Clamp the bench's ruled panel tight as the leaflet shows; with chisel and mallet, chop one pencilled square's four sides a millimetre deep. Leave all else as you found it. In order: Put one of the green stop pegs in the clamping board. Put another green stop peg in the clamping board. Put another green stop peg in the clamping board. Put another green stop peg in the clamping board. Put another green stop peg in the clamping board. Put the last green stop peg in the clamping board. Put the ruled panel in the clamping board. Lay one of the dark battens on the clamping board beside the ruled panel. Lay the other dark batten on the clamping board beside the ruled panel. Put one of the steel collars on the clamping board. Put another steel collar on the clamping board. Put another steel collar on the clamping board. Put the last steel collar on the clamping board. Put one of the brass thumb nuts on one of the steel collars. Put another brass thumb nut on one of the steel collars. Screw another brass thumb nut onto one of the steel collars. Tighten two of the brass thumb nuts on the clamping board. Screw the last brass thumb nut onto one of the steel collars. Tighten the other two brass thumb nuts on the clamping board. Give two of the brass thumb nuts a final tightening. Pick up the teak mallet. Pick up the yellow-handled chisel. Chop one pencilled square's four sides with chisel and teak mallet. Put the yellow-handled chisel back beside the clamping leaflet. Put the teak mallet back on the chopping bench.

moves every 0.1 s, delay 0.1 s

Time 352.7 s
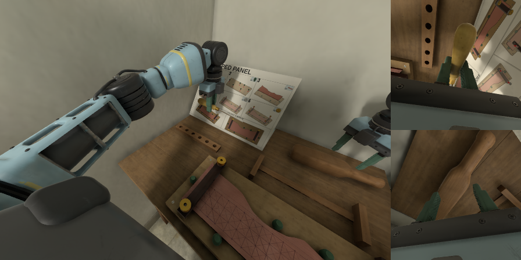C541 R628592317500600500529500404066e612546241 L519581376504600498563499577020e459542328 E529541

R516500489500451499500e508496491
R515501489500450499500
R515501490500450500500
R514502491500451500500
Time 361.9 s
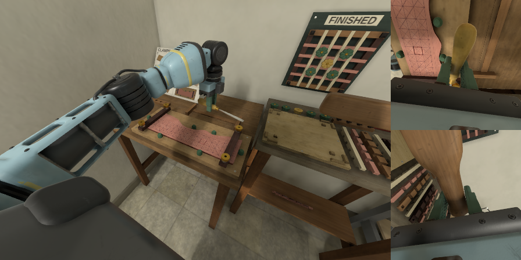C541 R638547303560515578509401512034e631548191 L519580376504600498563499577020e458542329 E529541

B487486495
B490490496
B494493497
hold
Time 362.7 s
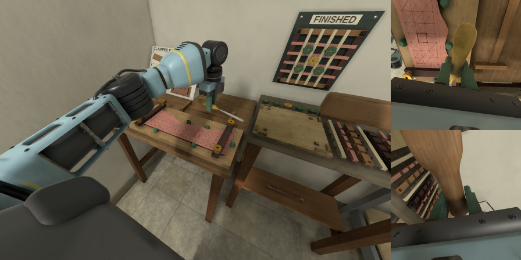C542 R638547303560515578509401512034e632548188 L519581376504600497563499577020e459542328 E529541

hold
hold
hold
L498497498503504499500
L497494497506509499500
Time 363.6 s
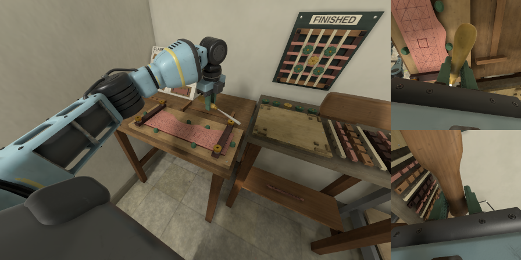C541 R639547303560515578509401512034e632548188 L517577374506599508575490565020e451542330 E529541

L496489495510515498500
L496489495510515498500
L495491494509515498500
L495492494509515498500
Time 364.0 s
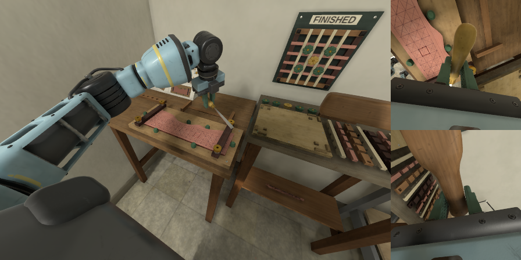C541 R639547303560515578509401512034e632548188 L516572372513597521587479544020e441542331 E529541

L496494495511514499500e478498499
R498498501 L496495496513512500500
R487493508502497502500 L496496496514511501500
R474486516504494502500 L497497496514511501500
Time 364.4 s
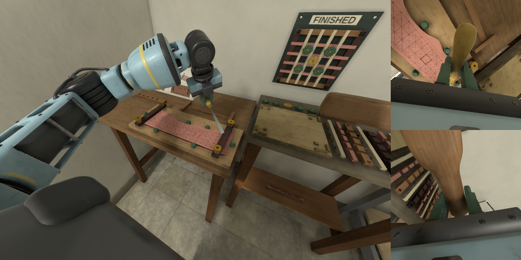C541 R638547304560515578509401512034e632548189 L514570370519592534594472521020e432542330 E529541

R462479523506492502500 L496497497514511501500
R456477526506491502500 L496498497514511501500
R453476528506490502500e495494533 L496498496515511500500
R453476528506489501500e493491533 L497497495515511500500
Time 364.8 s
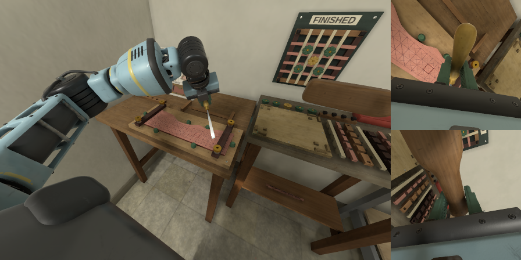C541 R621539314550510586510401507034e631546202 L512569368526582551596472497020e423544329 E529541

R453477528506489501500 L497497495514511501500
R453479527506489502500 L497496496514510501500
R453481528505490503500 L496497496515509500500
R452482528505490502500e485494536 L496495495516507500500
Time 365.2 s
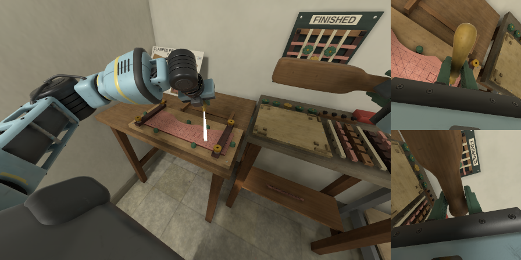C541 R604530325537505593509400501033e628544213 L511567366533571562594475478020e417545328 E529541

R451483528506489503500e483494535 L495494495517506500500
R451484528506488503500 L495493495518505499500
R452485528505488504500 L495493494518504499500
R451487528505488504500 L496493494517503499500e489503496
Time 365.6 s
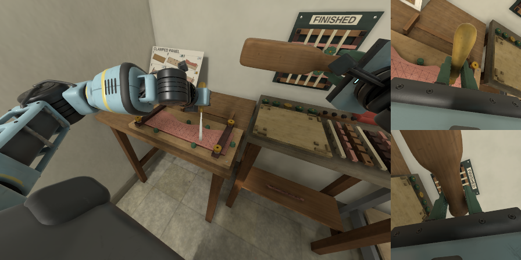C541 R580523339520498598512401495033e619542232 L509565364540551576591483463020e409548326 E529541

R450488528506489504500 L496493494517503499500e490503496
R450490528505489504500 L496492494518504499500e490506496
R450492528505488504500 L496494495518504499500e490510495
R452491527505488504500 L497496495516503499500e491509496
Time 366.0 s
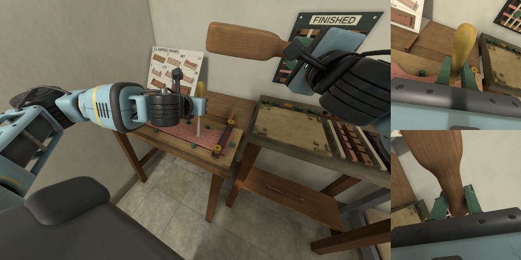C541 R559518352503491600517402491033e607543245 L507561361545530584589493455020e405550324 E529541

R459492523504490504500 L497502496511502499500
R469497518503493503500 L497510496506501500500
R483495509502496503500 L499509498
R495498503 L500509499
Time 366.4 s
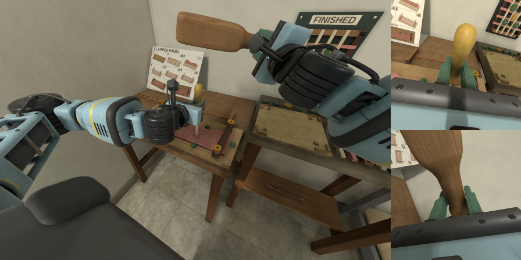C541 R543516361491486599521403488033e600545253 L506563360547517586588499452020e403553323 E529541

L500507499
R501500499 L500506499
L500505500
L500508500498500501500
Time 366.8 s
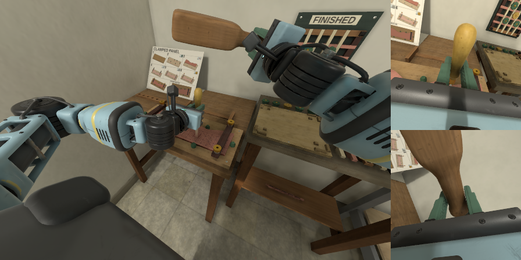C541 R542515362490485598522403488034e598545254 L506566360547516587588499452020e403555323 E529541

R501500501499500502500
hold
hold
hold
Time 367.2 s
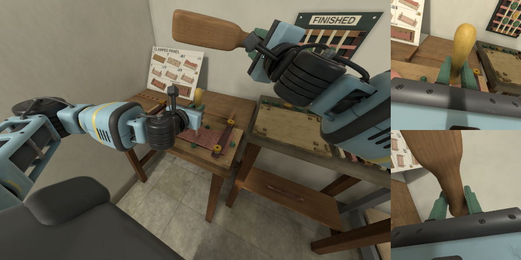C541 R542516362490486598522403489033e599545254 L506566360547516587588499452019e403555323 E529541

hold
R500499501
R500499502
hold
R500499501
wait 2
L500503500499500501500
L500499501500500500500
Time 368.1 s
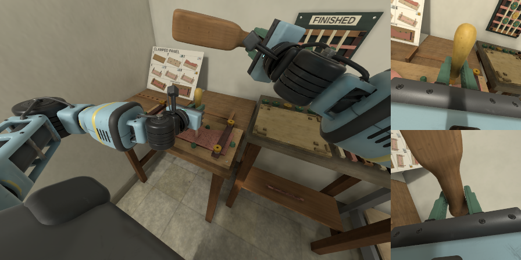C541 R542515362490486598522403489033e598545254 L506566360547516587588500452020e403555323 E529541

L500497503
L501497504
L501501503
L501504501
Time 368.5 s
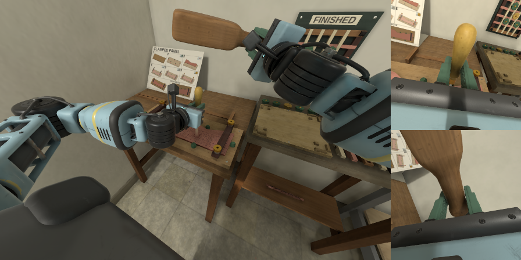C541 R542515362490486598522403489033e598544254 L506565361547516587588499452020e403555323 E529541

L500505499499501500500
L500506499498501501500
L500507499
hold
hold
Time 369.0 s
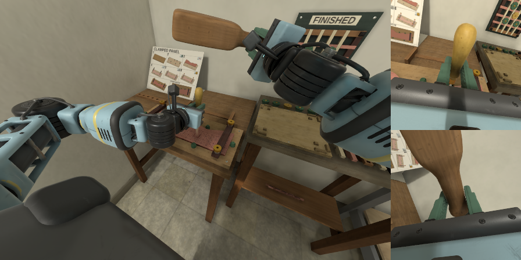C541 R542515362490486598522403489033e598544254 L506566361548516586587500452020e403555323 E529541

L500502500
L500499500499500500500e500494501
L500497499e500494501
hold
L500501499
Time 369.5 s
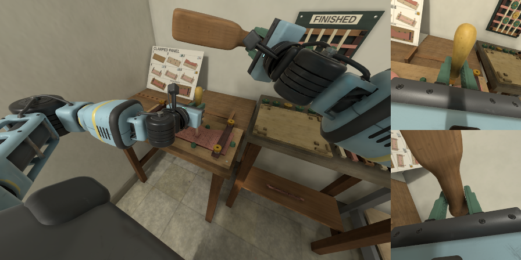C541 R542515362490486599522403489033e598544253 L506565361548517586587499451020e403553323 E529541

L500504500
L500506500499500501500
L500506500498500501500
L500507500
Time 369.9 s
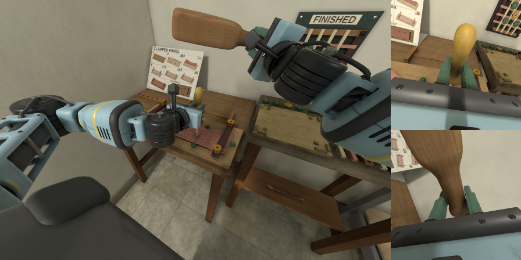C541 R542515362490486598522403489033e598544254 L506566361548517586587499452020e403554323 E529541

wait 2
L500502500
L500498500500500500500
L500497500500500500500
hold
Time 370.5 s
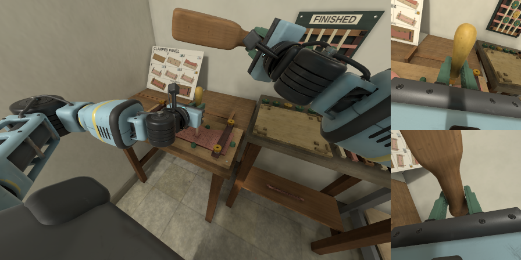C542 R542515362490486599522403489033e598544253 L506565361548517586587499452020e403554323 E529541

L500501500499500500500
L500504500
L500506500499500501500
L500506500
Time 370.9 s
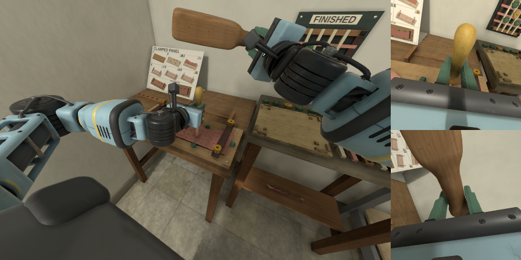C541 R542515362490486598522403489033e598544254 L506566361548518586587499452020e403554323 E529541

L500507500498500501500
hold
hold
hold
R487574501490501482500e501508499
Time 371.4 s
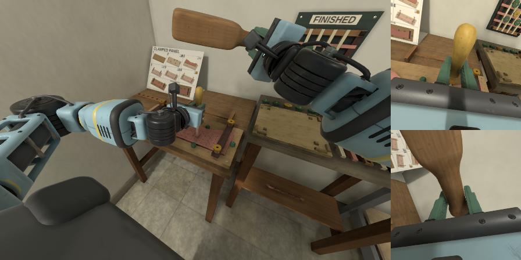C541 R542515362490486598522403489033e598544254 L506566361548519586587499452020e403554323 E529541

R478624502483501468500
R492537506495500492500
R509424508509499523500e496489503 L500507499
R503480502501500504500e501490500
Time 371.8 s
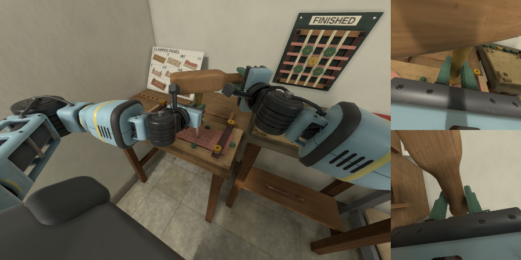C541 R539528364489493599511401494034e597546255 L506566361548519586587499452020e403554323 E529541

R488576494489500481500e501512499
R497526500498500495500e501509499
R511423506511499522500e498489501
R504478501502500505500e501492500
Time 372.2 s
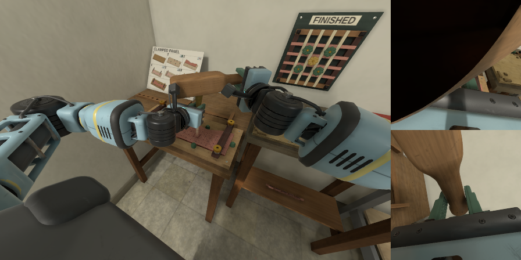C541 R538535364489496599506400497034e597549254 L506566361548519586587499452020e403554323 E529541

R487577494489500481500
R497525500498500495500
R512421506510499522500e498487501
R504478501502500505500e501489499
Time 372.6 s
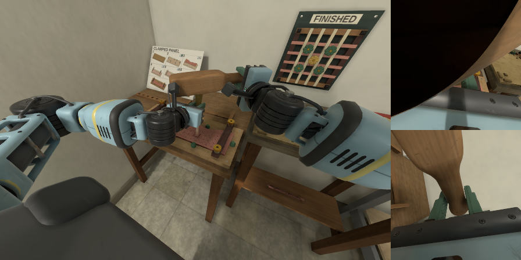C542 R539528364489493599511401494034e597546254 L506566361548518586587499452020e403554323 E529541

R487577493489500481500
R497526500497500495500
R512421507510499522500e498487501
R504478501502500503500e500490500
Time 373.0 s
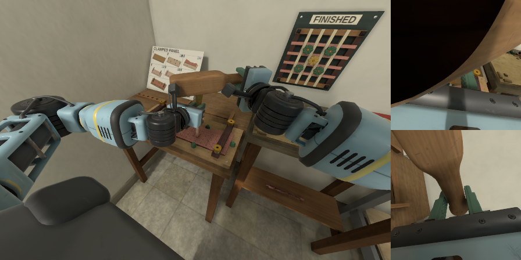C542 R538534364489496599506400497034e597550254 L506566361548518586588499452020e403554323 E529541

R487577493489500480500e500511500
R497526500498500495500e501509500
R514409507512499525500e497487502
R516404506512500524500e496481502
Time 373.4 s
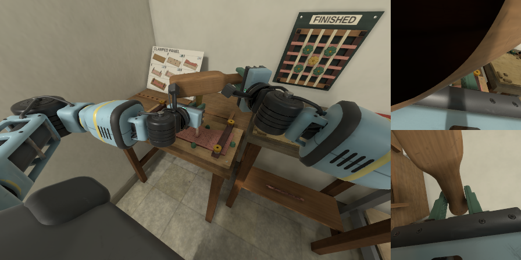C542 R538534364489496599505400496034e597549254 L506566361548518586588499452020e403554323 E529541

R505460500
R501498501501500503500
R501500501
R498511501498500500500
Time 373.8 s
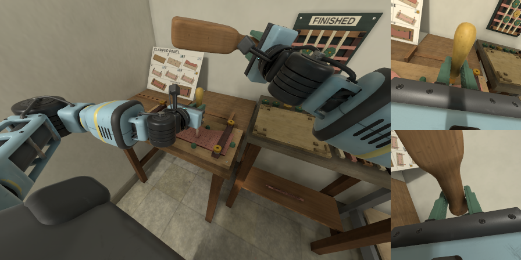C541 R541517365490486599520403489033e597544255 L507567362548519586587499451020e403554323 E529541

R487573501489500484500
R480618502483500473500e498521502
R496528506496500497500e498507502
R513421508510500524500e497487502
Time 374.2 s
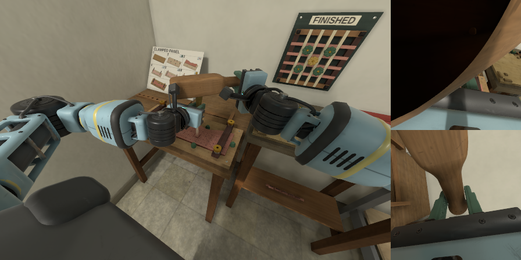C541 R536545365488503599499400502034e596549255 L506566362547518586588499452020e403554323 E529541

R504475502503500505500e500490500
R485576493489499481500
R496525500498500495500
R516408508512500525500e497487501
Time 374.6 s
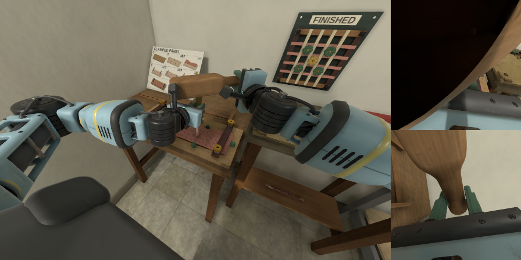C541 R536541366488500599503400500034e596550255 L506566361548518586588499452020e403554323 E529541

R518403506512500525500e496479502
R506459500
hold
hold
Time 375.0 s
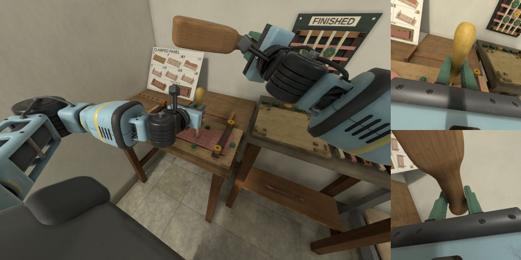C541 R541517367489487599522403489034e595545256 L507567362548518586587499451020e404555323 E529541

R513501492499503502500 L499499499499500500500
R527502483497507501500 L500491500500500500500
R539504476496510500500 L502479502
R543504472496511500500 L504473504499499499500
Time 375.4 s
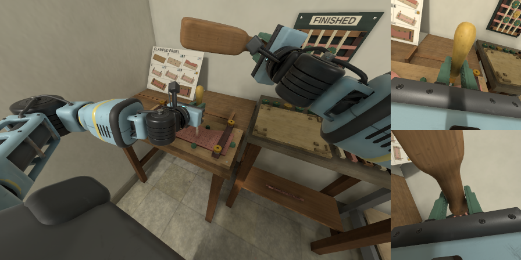C542 R549518362496489599521403490034e599545253 L507564362548519586587499451020e403554323 E529541

R546506471495512500500e528495474 L503482505494495498500
R546507471495512499500e526493473 L502494505488491498500e518489508
R546508471495512499500 L501500505486489498500
R546509471496512499500 L502501504486489497500
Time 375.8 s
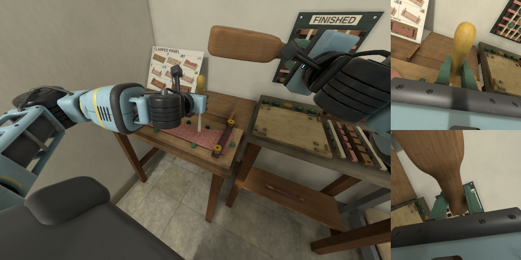C541 R568521350513495599516401493034e611543242 L508558364541528587591491460020e408549325 E529541

R546510471496513500500 L502503504485489497500
R546511471496513500500e518500473 L502504505485489497500
R546512471496512500500e518498470 L502504505485489497500
R545513470495512500500 L503505505485489498500
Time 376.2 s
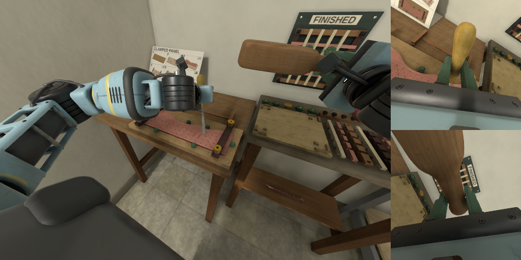C541 R590527335533501594511401498033e622543227 L509559366527548583596479481020e418546328 E529541

R544515470495512501500 L503505505486489498500
R544516471496511501500 L503506504486489497500
R544517472496511501500 L503506504485489497500
R544517471496511501500e511505469 L503506504485489497500
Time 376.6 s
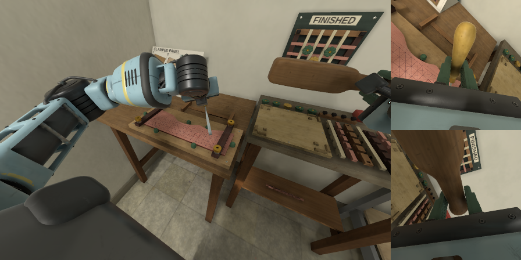C541 R607533324546507588510401502033e626545217 L510562368518563576596474500020e424546330 E529541

R542519471496511502500e509503470 L503506504486489497500e516497502
R542519471496511502500e507504470 L504507503486489497500e516496502
R542519471496511501500e506505471 L504508504486489497500
R541520472496511501500e505505472 L504511504485489498500
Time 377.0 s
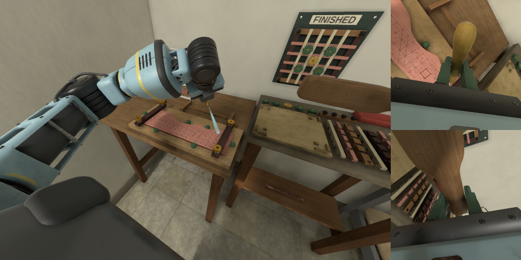C541 R625541311560513579511401508033e630546204 L511564369509578562593472522020e432545330 E529541

R534516476498509501500e503504477 L505510504485490498500
R525512482499507501500e502503483 L505511504486490497500
R513507490499504501500e501502491 L504512504486489497500
R504501497e500499498 L504511503486489497500
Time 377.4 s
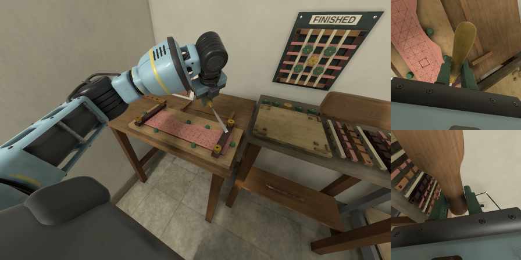C541 R639548302570516570512401511033e632548194 L513570371504590544587476542020e439545331 E529541

L505511503486489497500
L505512503486489497500
R500499500502500501500 L505511503485489497500
L505511503485489497500
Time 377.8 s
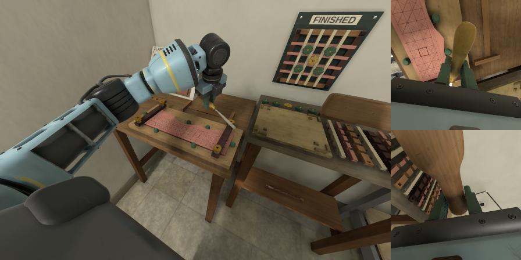C541 R639548302570517570512401512033e632548193 L516575373502597524578483560020e447547330 E529541

L506510503486489497500
L505510503487490497500
L504509502489491498500
R499498500502499501500 L503506501491493498500
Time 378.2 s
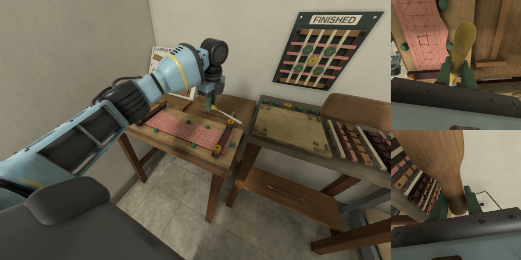C541 R639548302570516570512401511033e632548193 L518579374505600503567495574020e455547329 E529541

L502503500495496499500
R500499499 L501500500
L500499500500500500500
hold
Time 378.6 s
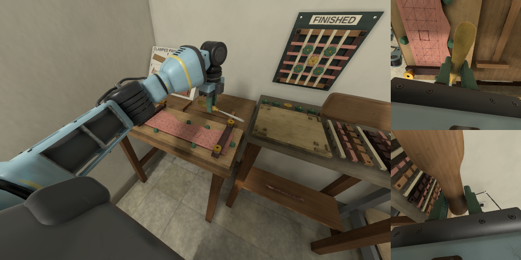C541 R639548302569516570511401511033e632548193 L519581374506600496563499578020e459547328 E529541

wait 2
R499499499 L500500501
L501499501
L501499500
hold
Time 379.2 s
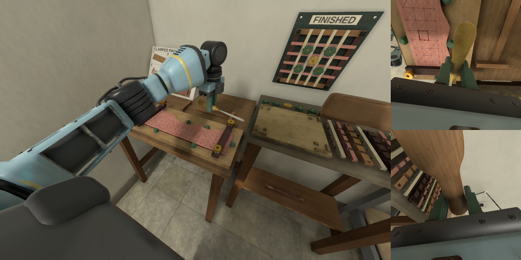C541 R639548301569516570511401511033e632548192 L519581375506600496563499578020e459547328 E529541

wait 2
B501501500
B503504501
B507508503
B510512505
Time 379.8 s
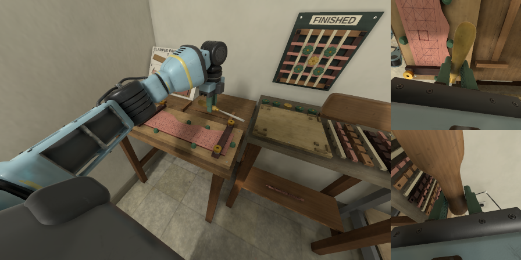C541 R639548302569516570511401511033e632548193 L519580375506600497563499578020e459547328 E529541

B514516506
R499499501501501502500 B517519507
B520523508
R499499501501500501500 B523526510
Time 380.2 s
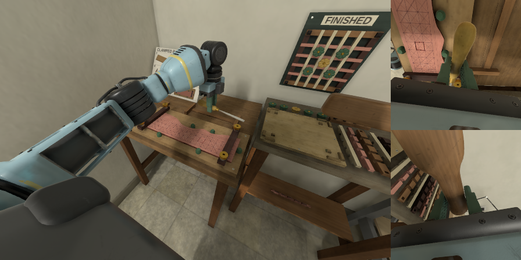C541 R639548301570516570512401511033e632548193 L519581375506600497563499578020e459547328 E529541

B525529511
B527532512
B529534512
B531536513
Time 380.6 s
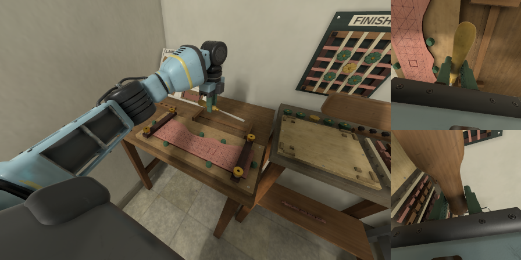C541 R639548302570516570512401511033e632548193 L519581374506600496563499578020e459547328 E529541

B532537514
B533538514
B533539514
B533539514
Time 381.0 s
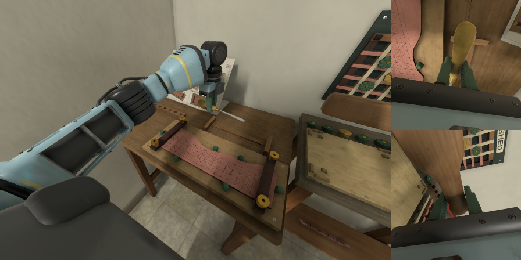C541 R639548302570516570512401511033e632548193 L519581374506600496563499578020e459547328 E529541

B533539515
B533538514
B532537514
B530535513
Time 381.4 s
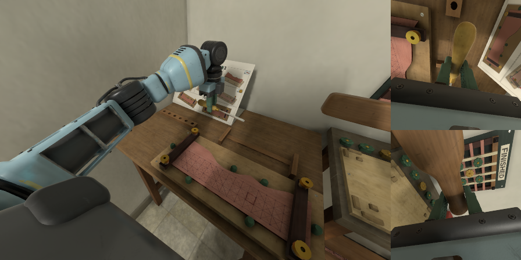C541 R639548302570516570512401511033e632548193 L519581374506600496563499578020e460547328 E529541

B528533512
B526530511
B524528510
B521525509
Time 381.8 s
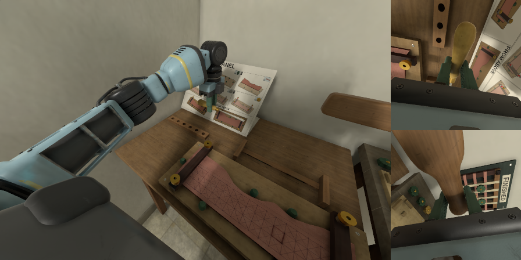C542 R639548301570516570512401511034e632548193 L519581374506600496563499578020e460547328 E529541

B518522508
B516518507
B513514506
B509510504
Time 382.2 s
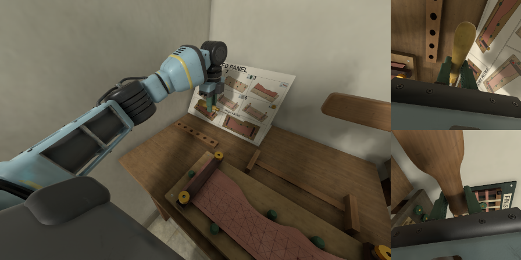C541 R639548301570516570512401511034e632548194 L519581374506600496563499578020e459547329 E529541

B505506502
hold
hold
hold
